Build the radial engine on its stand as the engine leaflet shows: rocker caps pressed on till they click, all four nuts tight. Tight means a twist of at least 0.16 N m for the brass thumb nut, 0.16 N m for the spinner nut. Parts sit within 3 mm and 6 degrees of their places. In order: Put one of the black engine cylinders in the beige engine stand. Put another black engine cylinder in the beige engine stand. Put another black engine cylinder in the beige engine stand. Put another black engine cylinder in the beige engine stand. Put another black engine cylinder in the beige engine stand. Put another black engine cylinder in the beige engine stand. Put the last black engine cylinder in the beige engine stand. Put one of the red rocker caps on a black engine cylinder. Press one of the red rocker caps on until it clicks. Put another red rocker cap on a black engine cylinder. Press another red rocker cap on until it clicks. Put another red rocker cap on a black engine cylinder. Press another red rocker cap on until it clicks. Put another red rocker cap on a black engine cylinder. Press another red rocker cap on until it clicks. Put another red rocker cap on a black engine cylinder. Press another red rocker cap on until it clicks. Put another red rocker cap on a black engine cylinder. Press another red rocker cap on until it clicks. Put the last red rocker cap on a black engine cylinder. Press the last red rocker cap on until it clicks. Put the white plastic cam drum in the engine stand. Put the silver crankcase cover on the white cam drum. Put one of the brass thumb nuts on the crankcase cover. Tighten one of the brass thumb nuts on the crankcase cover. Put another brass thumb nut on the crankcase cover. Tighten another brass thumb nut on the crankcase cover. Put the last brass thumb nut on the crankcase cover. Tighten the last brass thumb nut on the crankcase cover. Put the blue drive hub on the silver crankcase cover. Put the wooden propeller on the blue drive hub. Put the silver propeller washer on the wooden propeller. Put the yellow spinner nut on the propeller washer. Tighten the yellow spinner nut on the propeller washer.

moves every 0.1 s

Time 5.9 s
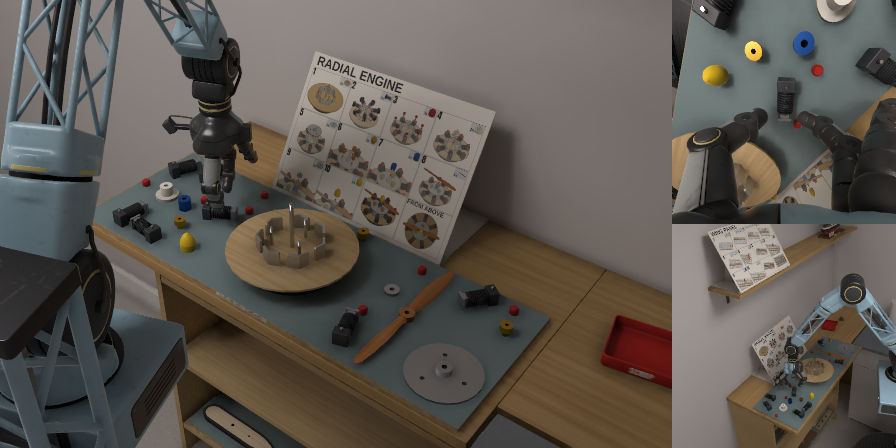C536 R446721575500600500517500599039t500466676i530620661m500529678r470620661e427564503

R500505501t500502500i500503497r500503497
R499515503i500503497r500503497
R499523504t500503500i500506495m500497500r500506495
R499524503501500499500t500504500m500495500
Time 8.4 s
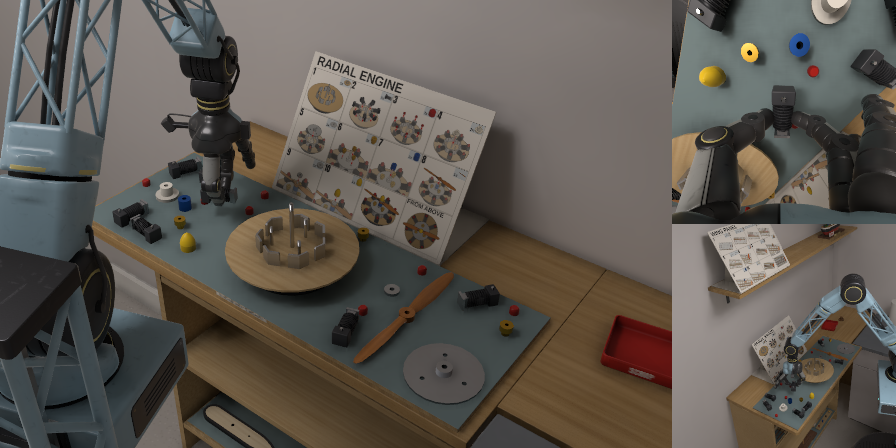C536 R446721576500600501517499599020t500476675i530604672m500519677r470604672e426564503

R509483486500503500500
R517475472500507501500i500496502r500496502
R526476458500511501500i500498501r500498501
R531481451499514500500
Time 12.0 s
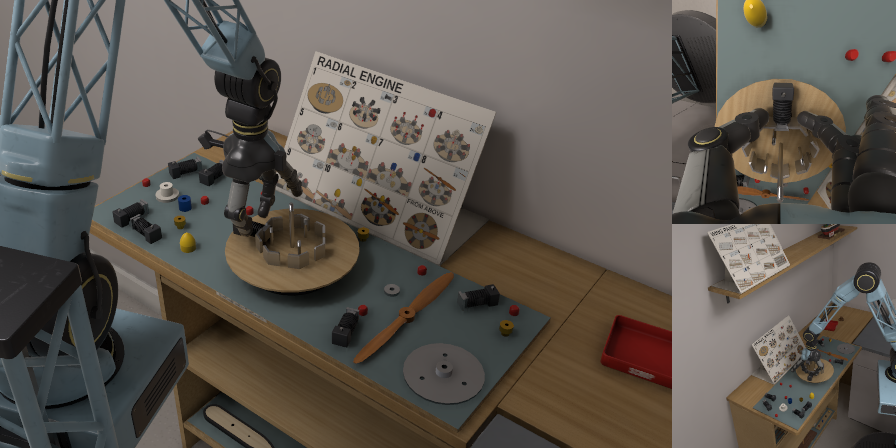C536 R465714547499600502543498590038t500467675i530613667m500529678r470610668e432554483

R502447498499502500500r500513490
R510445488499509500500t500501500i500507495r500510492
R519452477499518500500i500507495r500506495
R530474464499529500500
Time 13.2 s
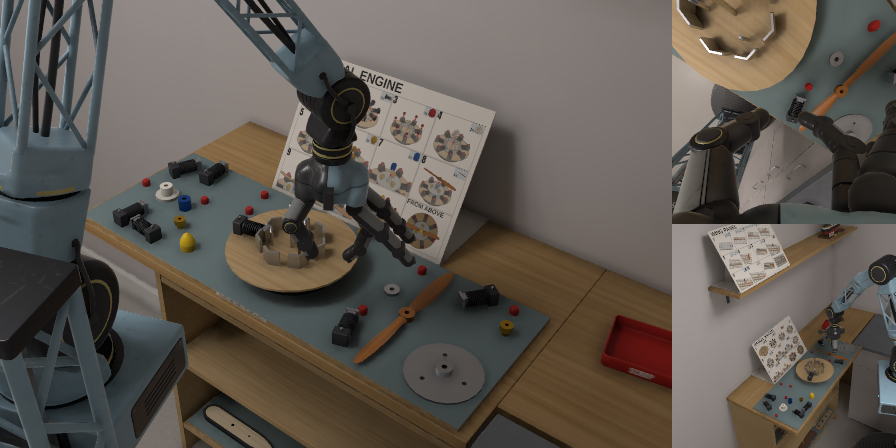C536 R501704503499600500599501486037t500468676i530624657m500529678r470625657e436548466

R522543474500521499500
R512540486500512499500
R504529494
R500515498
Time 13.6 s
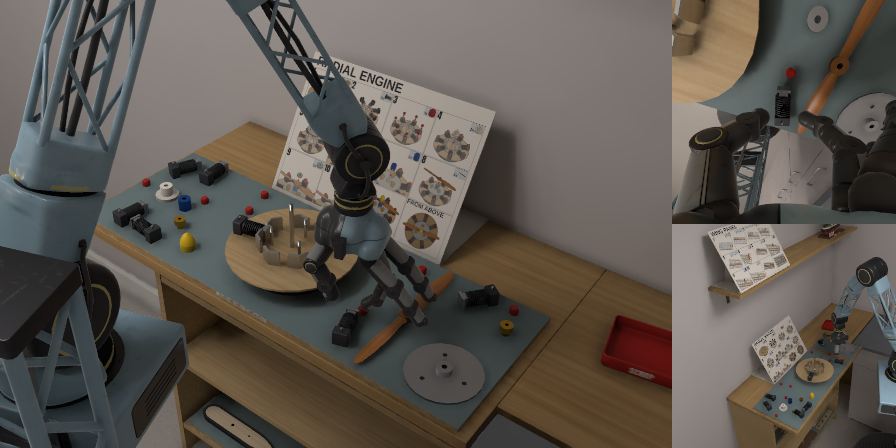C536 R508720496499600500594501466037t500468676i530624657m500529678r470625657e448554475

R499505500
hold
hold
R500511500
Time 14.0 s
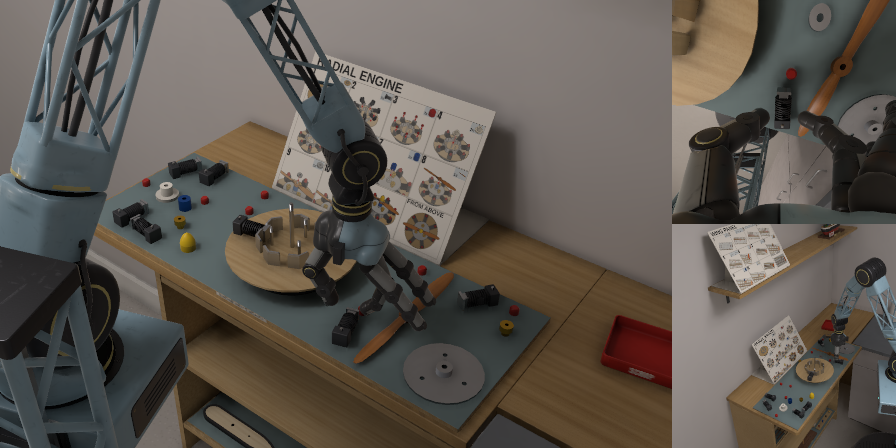C536 R507721496500600500594500466037t500468676i530624657m500529678r470625657e449554476

R499522499t500501500m500499500
R499526500t500504500m500495500
R499522500
R499513500t500504500m500495500
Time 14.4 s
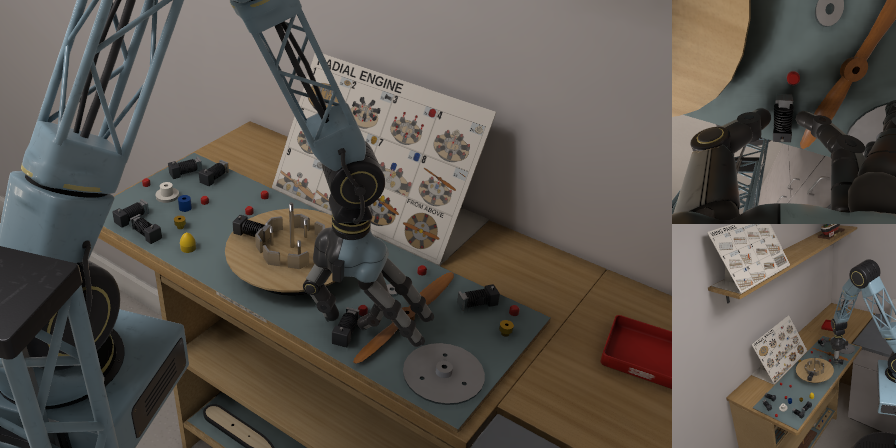C536 R507731496500600500594500466031t500471676i530624657m500526678r470625657e456559481

Rt500504500m500495500
Rt500504500m500495500
Rt500504500m500495500
Rt500501500m500499500
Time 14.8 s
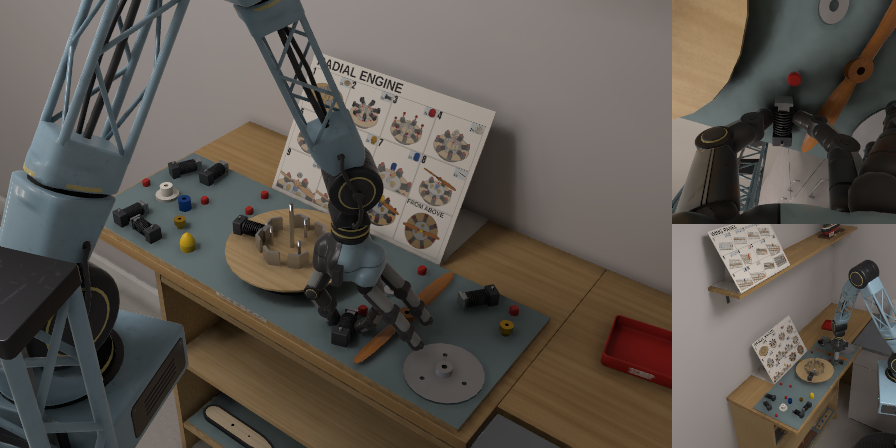C536 R507732496500600500594500466024t500474676i530624657m500522678r470625657e457560481

Rt500503499i500497503m500495498r500497503
Ri500495504m500494498r500493506
Rt500504499i500493506m500493498r500493506
Rt500505498i500492506m500492497r500492506
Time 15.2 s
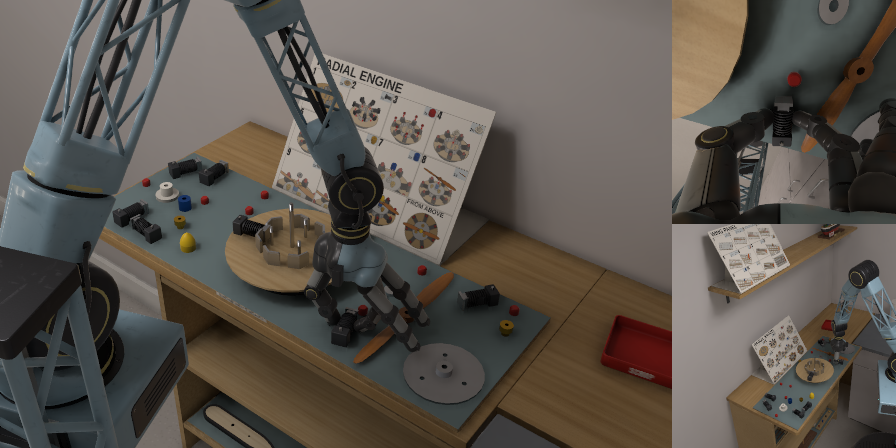C536 R507732496500600500594500466023t500475676i530619662m500521678r470618662e457560481

R500496500t500510497i500493505m500486495r500492506
R500492500t500514495i500492506m500480492r500492506
R500485500i500492505m500480492r500492505
R500480499i500492505r500492505
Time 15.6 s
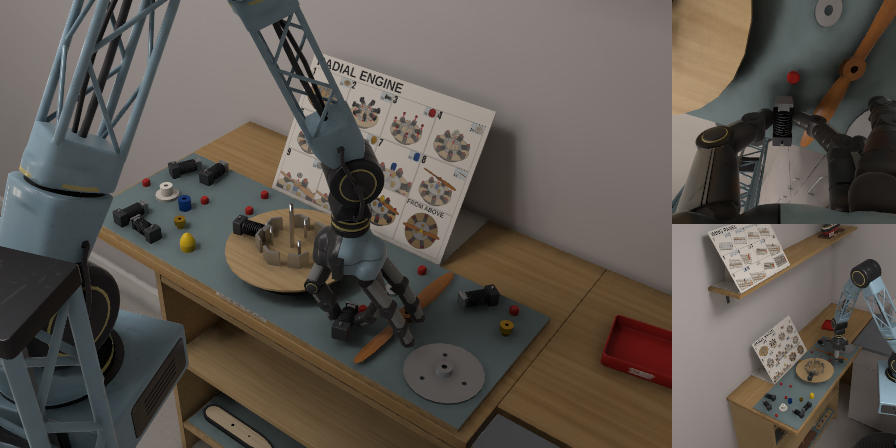C536 R507727496500600500594500466021t500476675i530609668m500520678r470608669e454558480

R500479499i500492505m500480492r500492505
R500482500i500492505r500492505
R500489501i500492504r500493504
Ri500492504
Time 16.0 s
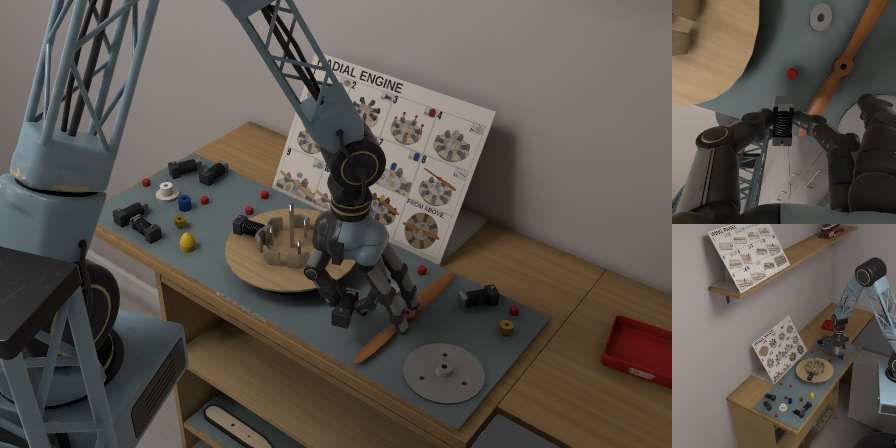C536 R507721496500600500594500466021t500476675i530599674m500520678r470600675e449554476

hold
R501501499
R500499500
R494490505500499500500
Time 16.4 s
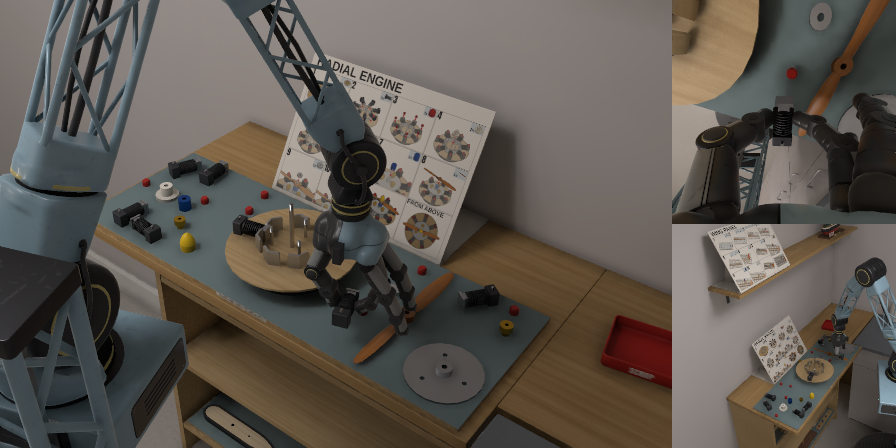C536 R507721496500600500594500466021t500476675i530595676m500520678r470599675e448554476

R487482511500498500500
R475479520499497500500i500499500r500498500
R467481529499496500500
R462484534500495500500r500498501
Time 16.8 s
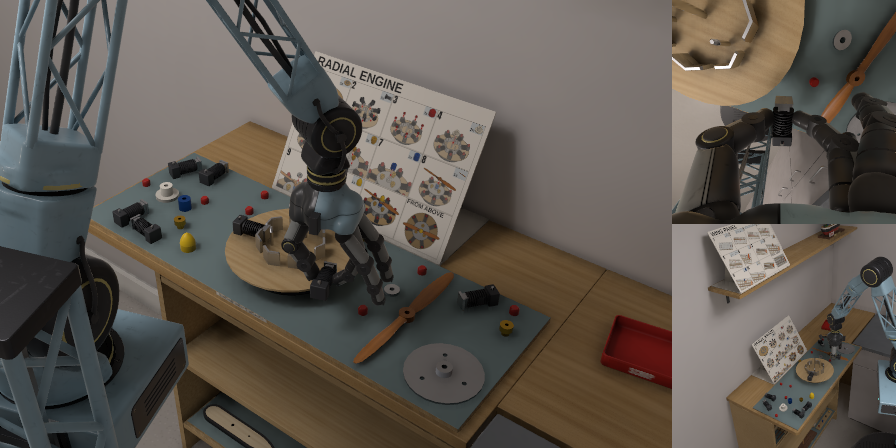C536 R496712505500600500596500471021t500476675i530594676m500520678r470596675e438550473

R460486535500494500500
R462490532500495500500
R467495529500496501500
R477503520500497501500
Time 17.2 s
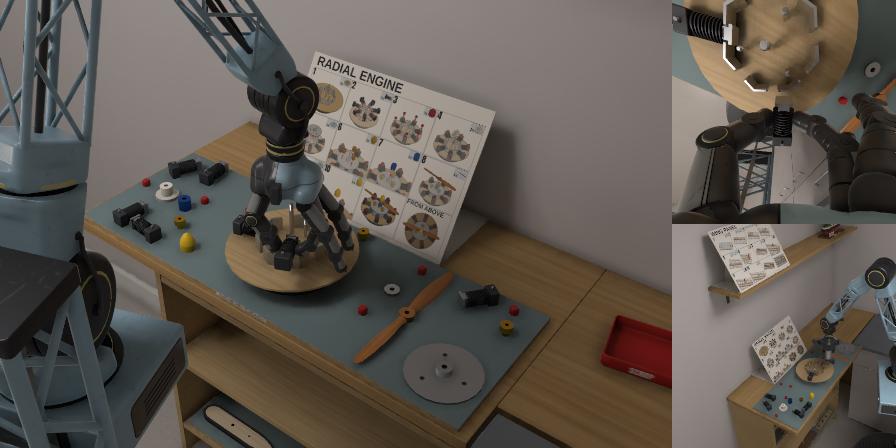C536 R481709518500600499597499477021t500476675i530594676m500520678r470596676e428548471

R487508512500498501500
R494507505
hold
R500500499
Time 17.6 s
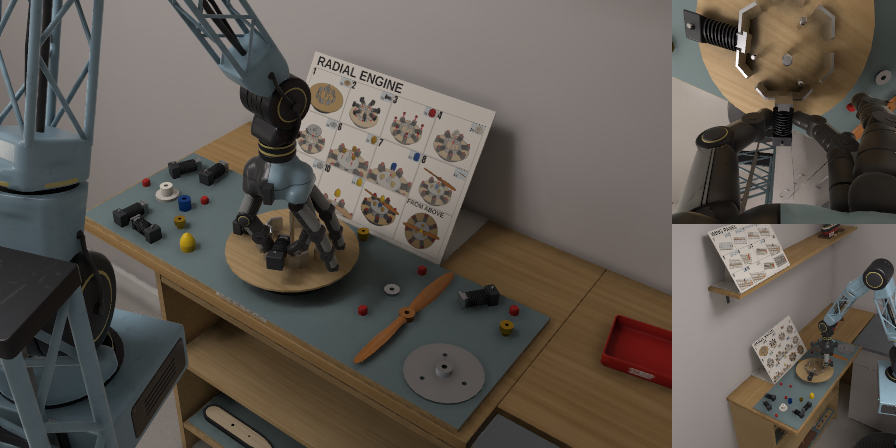C536 R478711520500600499598500478021t500476675i530594676m500520678r470596676e428549474

hold
hold
R500502499
R500505499499500500500
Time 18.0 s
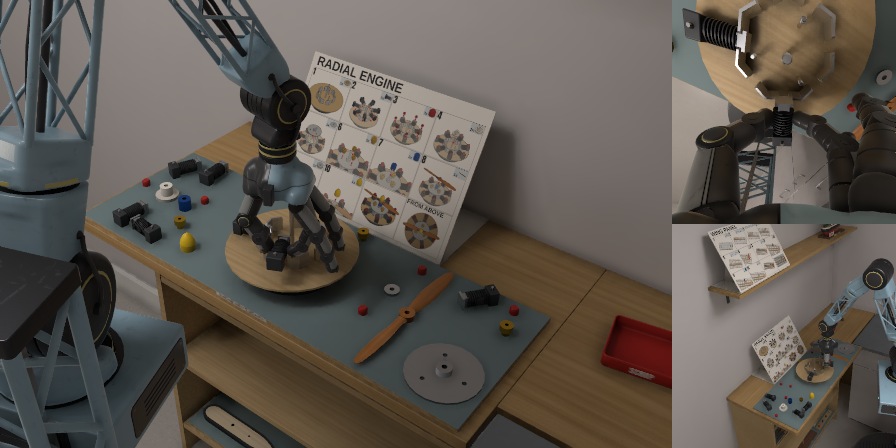C536 R478712520500600499598500478021t500476675i530594676m500520678r470596676e428549474

R500505500
R500504500499500500500
R500504499
R500508500
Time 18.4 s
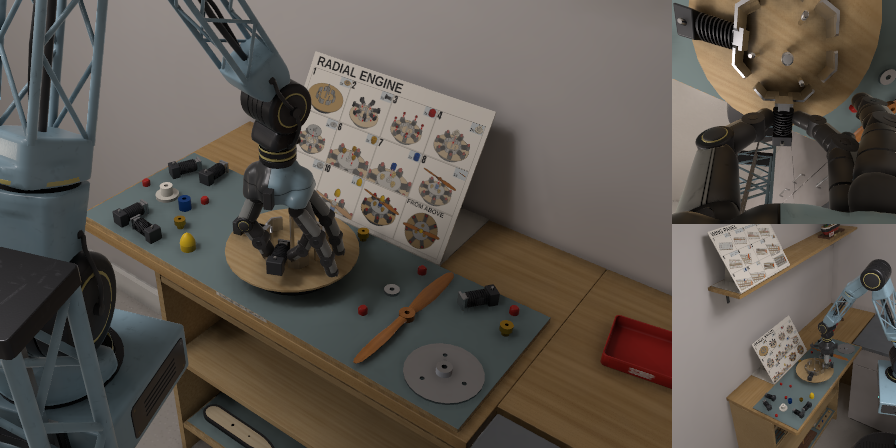C536 R478714519500600498598500478021t500476675i530594676m500520678r470596676e429550477

R500514501
R500518500
R500515499
R500509499
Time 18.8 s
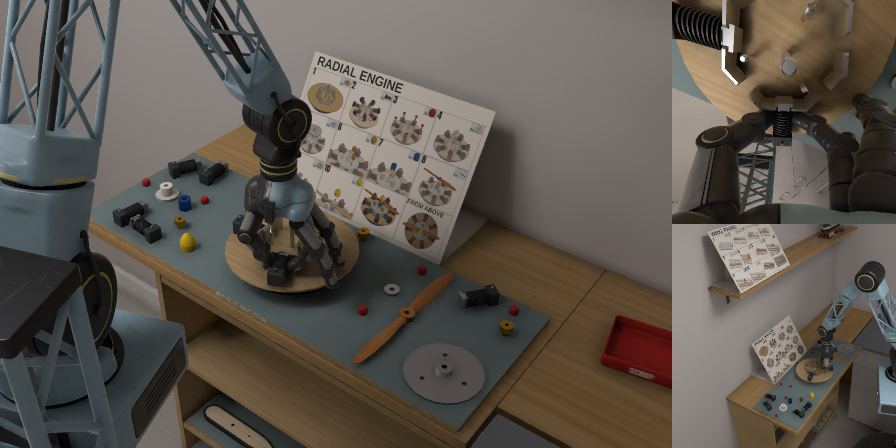C536 R478721520500600498598500478021t500476675i530594676m500520678r470596676e432553482

R500503500
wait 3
Rt500506498m500490497
R500500500t500499500m500499500
Rm500501500
R500500500
Rt500499500m500501500
Ri500502499m500501500r500502499
R500498500t500495500i500504498m500505500r500504498
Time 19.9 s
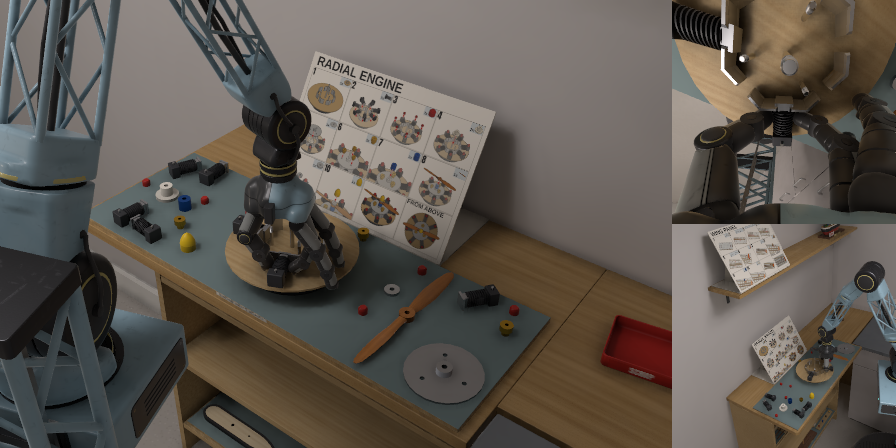C536 R478721520500600498598500478026t500474675i530595676m500523678r470596676e432553483

R500495500t500492500i500516491m500508500r500516491
R501486500t500494500i500520489m500506500r500520488
R503475499500498500500t500498500i500517490r500519487
R512463499500491500500i500515490r500512491
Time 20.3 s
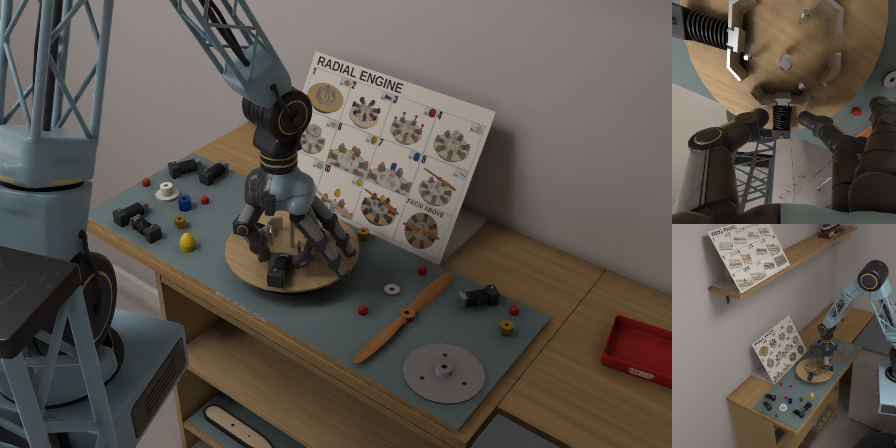C536 R479715519500600498598500479038t500467676i530614666m500529678r470615665e430551478

R524459498500483500500i500510492r500508493
R537471497500475500500i500507494r500506495
R544487496500470500500
R547498496499468501500
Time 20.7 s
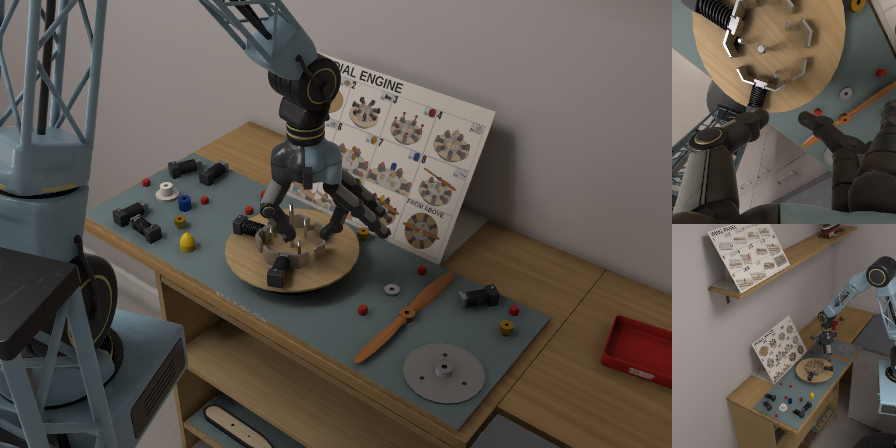C536 R492703518501600499599499513038t500468676i530624658m500529678r470625657e432548469

R547503496500468501500i500501499
R547505496500468500500
R548507495501467500500
R548507495501466500500
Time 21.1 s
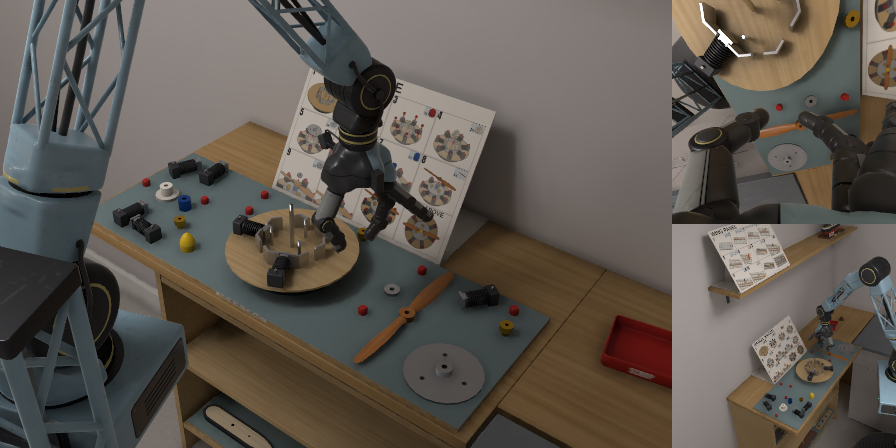C536 R512705517500600499582501558038t500468676i530624657m500529678r470625657e446552473

R549507495501466500500
R551507496500465500500
R554507496500463500500
R556508495500461500500e540518500
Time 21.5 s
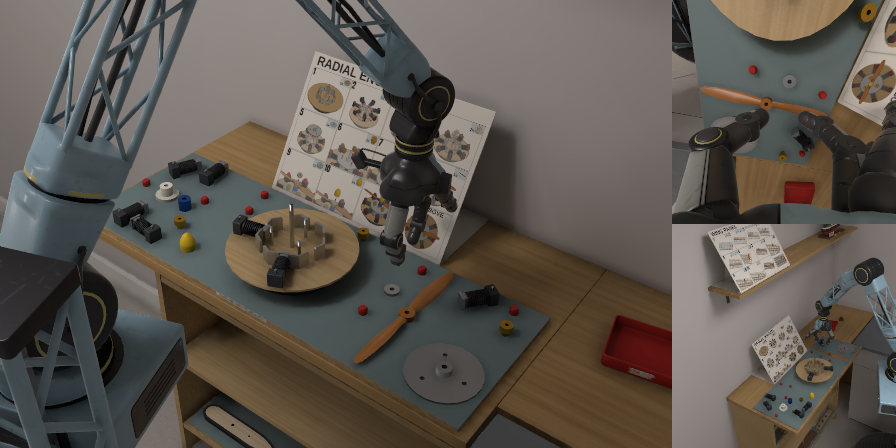C536 R534708516499600499542501591038t500468676i530625657m500529678r470625657e462559474

R557509494501460499500e541520497
R555514495501462499500
R550521495501466500500
R538526497500474499500
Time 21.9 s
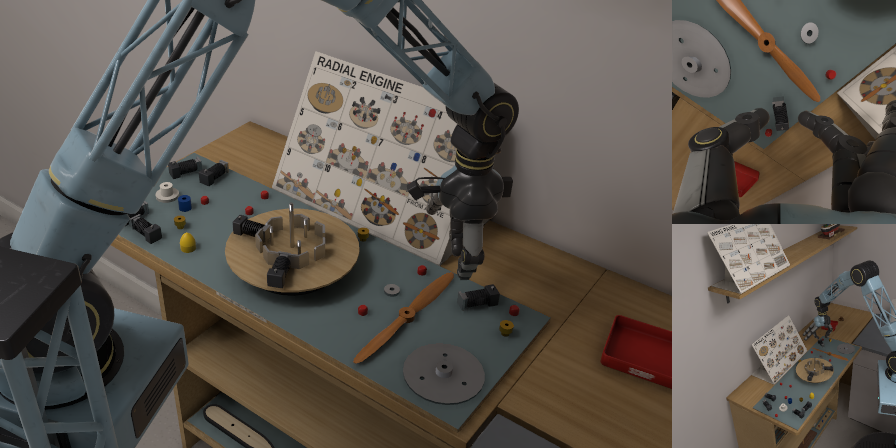C536 R557713513499600500487500599038t500468676i530625657m500529678r470625657e481569473

R520526499500486499500
R506518500501495499500
R500508500501499499500
hold
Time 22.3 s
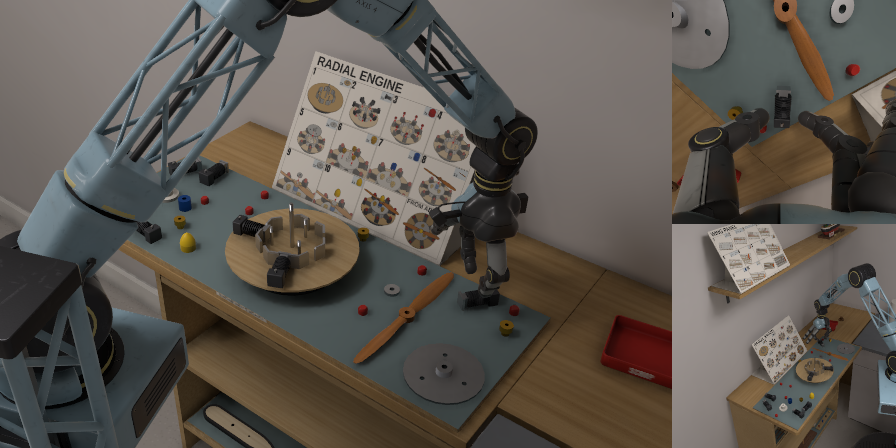C536 R563721513499600500474500597038t500468676i530625657m500529678r470625657e488574473

R499500500
hold
R500506499
R500516499
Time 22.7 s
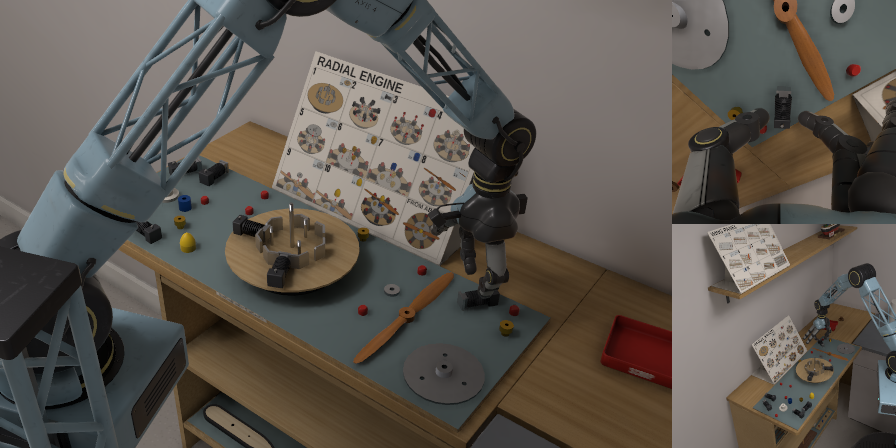C536 R563722513500600500474500597038t500468676i530625657m500529678r470625657e488574473

R499523500t500503500m500497500
R500524500t500504500m500495500
R500517500t500504500m500495500
Rt500504500m500495500
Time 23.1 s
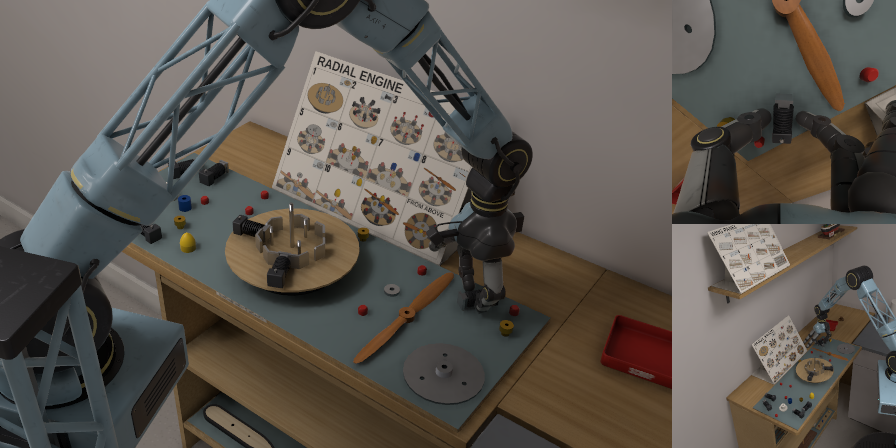C536 R563731513500600500474500597031t500471675i530625657m500525678r470625657e492579475

Rt500504500m500495500
R500499500t500504500m500495500
Rt500504500m500495500
Rt500501500m500498499
Rt500503499i500495504m500494498r500497502
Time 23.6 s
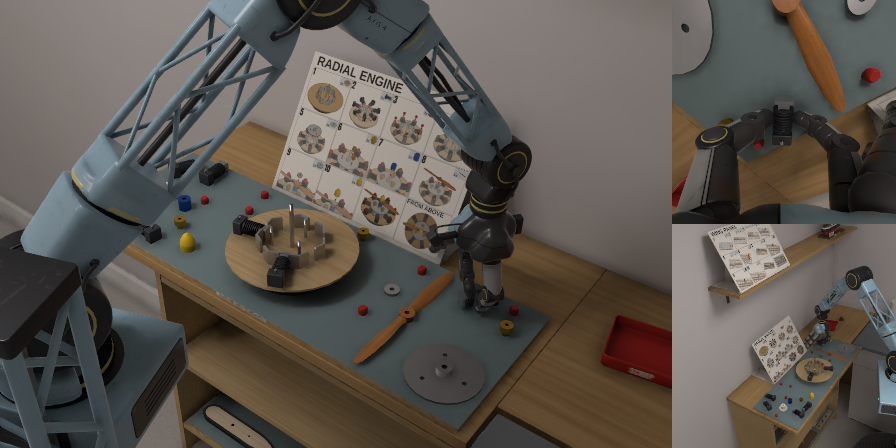C536 R563732513500600500474500597024t500474676i530624657m500522678r470624657e492579475

Ri500493506r500494505
Rt500504499i500492506m500493498r500493506
R499498500t500507498i500493506m500488496r500492506
R500495500t500511496i500492506m500482493r500492506
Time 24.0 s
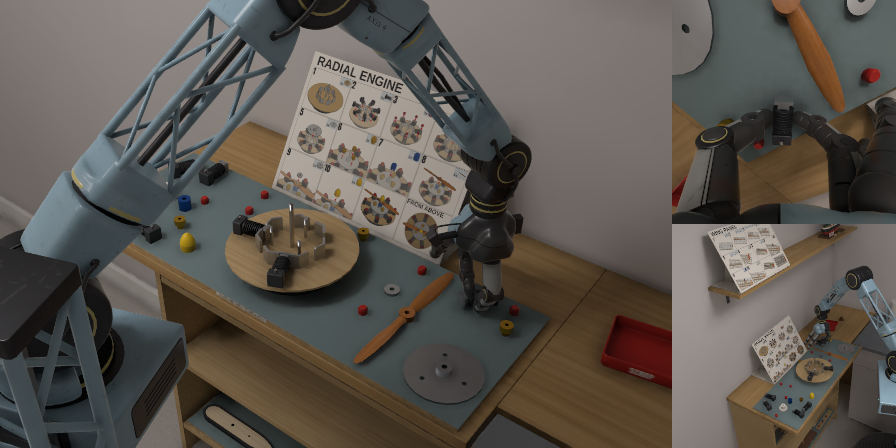C536 R562731513500600500474500597022t500475676i530616664m500520678r470615665e492579475

R500489500t500513496i500492505m500480492r500492506
R500482500t500514495i500492505m500480492r500492505
R499479500i500492505r500492505
R500479500i500492505r500493504
